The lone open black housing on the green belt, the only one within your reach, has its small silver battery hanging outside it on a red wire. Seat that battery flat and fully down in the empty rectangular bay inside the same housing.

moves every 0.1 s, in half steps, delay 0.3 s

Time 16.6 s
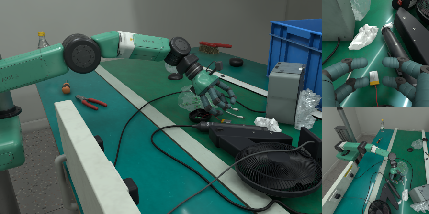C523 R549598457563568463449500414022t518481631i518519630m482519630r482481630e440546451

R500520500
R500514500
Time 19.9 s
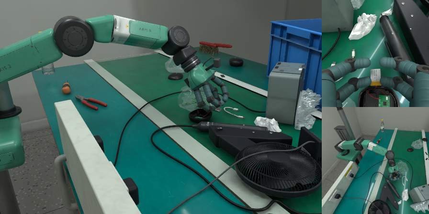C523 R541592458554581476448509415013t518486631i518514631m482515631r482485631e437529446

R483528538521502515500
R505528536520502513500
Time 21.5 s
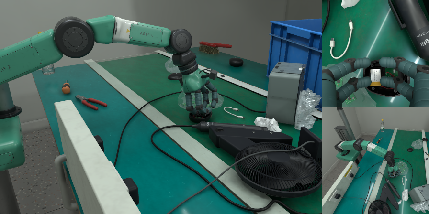C523 R534601467539592496442521421013t518486631i518514631m482515631r482485631e439532445

Rm500493497
Rr500507497
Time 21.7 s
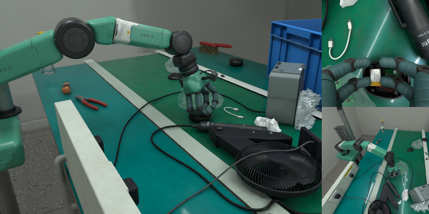C523 R534602467539592496442521421013t518486631i518514631m482515631r482485631e439533445

hold
hold
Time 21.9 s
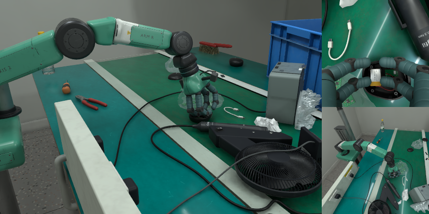C523 R534602467539592496442521421013t518486631i518514631m482515631r482485631e439533444

Rt500494500i500506500m500499497r500501497
Rm500500497r500500497
Rt500496500m500501497r500499497
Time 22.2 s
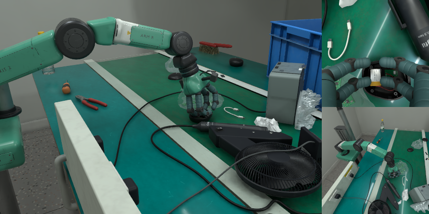C523 R534602467539592496442521421013t518486631i518514631m482515631r482485631e439533444

Rm500502499r500498499
Rm500503500r500497500
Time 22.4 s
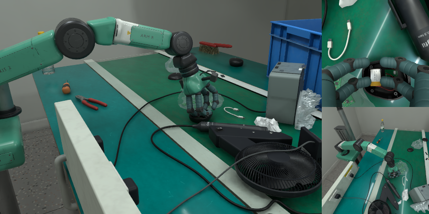C523 R534602467539592496442521421021t518481631i518518631m482515629r482485629e439533444

Rm500503502r500497502
Rm500503502r500497502
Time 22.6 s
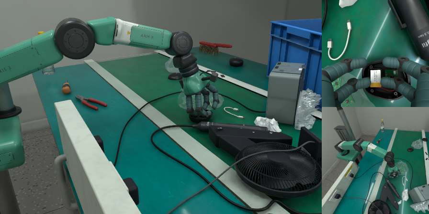C523 R534602467539592496442521421024t518480631i518520631m482516628r482484628e439533444

Rr500498502
R500498500m500501501
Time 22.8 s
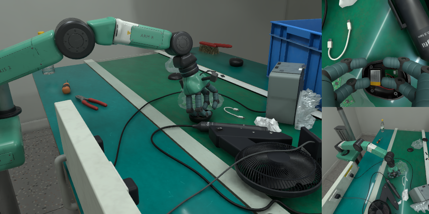C523 R534602467539592496442521421024t518480631i518520631m482518629r482482629e439533444

R500494500
R500486500
R500478500
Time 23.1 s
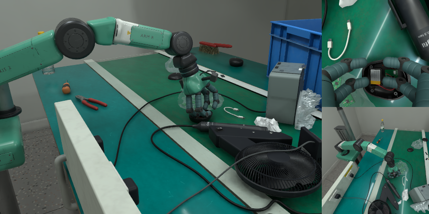C523 R534602467539592496442521421024t518480631i518520631m482519630r482481630e439533444

R500468500
R500460500
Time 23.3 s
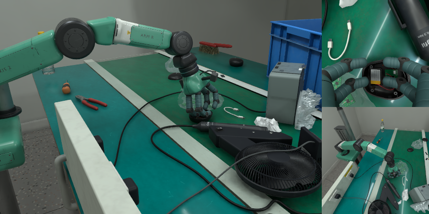C523 R534602467539592496442521421024t518480631i518520631m482520630r482480630e439533444

R500464500
R500482500
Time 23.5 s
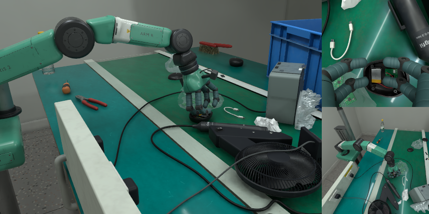C523 R534599467539592496442521421024t518480631i518520631m482520631r482480631e439532444

hold
hold
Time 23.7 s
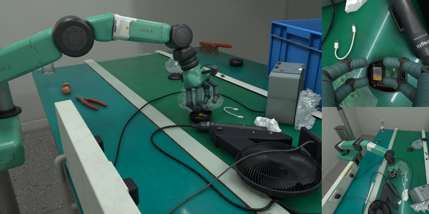C523 R534595467539592496442521421024t518480631i518520631m482520631r482480631e439531444

hold
R493484498t500494500i500506500m500506500r500494500
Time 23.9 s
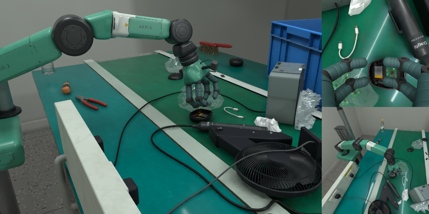C523 R534593467539592496442521421024t518480631i518520631m482520631r482480631e438531444

R485466498t500486503i500518507m500518507r500482507
R475444498t500483511i500519514m500519514r500481514
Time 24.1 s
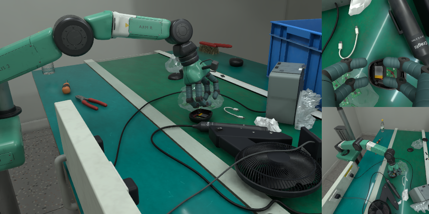C523 R534593467539592496442521421024t518480631i518520631m482520631r482480631e438531444

R471436499t500483514
R470434497i500509507m500509507r500491507
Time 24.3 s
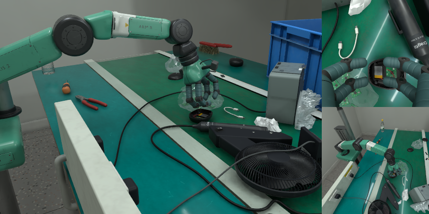C523 R533591466539592496442521421030t518477631i518523631m482523631r482477631e437527444

R472440497m500504503r500496503
R477454498i500502501
